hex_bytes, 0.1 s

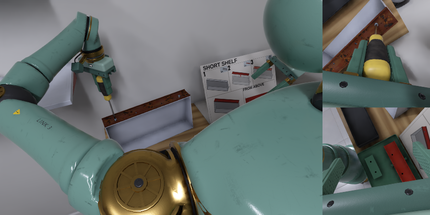R 348 422 584, -66 75 -4, -5 0 100, 110. L -226 377 545, 0 100 0, -87 1 50, 29. Base. Camera 1568, -5 66 75, 100 7 0

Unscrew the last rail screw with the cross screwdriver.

8008008008008008000008048067FC8027E8ACAFFC800800800
